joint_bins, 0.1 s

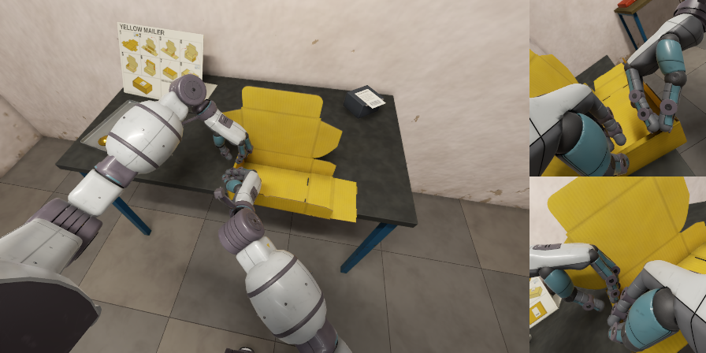R joints 13 4 -49 109 -36 -54 119, 544 215 890, 49 74 -46, 81 -59 -8, 0, tips 21 50 153, 30 65 154, 6 60 152. L joints 40 36 -25 93 78 -89 -65, 624 220 892, 0 0 -100, 2 100 0, 13, tips 22 -41 153, 30 -74 155, 6 -74 154. Torso joints 549. Base. Head 11 54. Camera 124 14 1519, 57 12 -81, 20 -98 0

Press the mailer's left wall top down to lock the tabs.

128 128 128 128 128 128 128 0 128 128 128 128 128 128 128 128 128 128 128 128 127 128 128 128 14 128 127 128 128 129 128 128 128 128 128 128 128 128 128 128
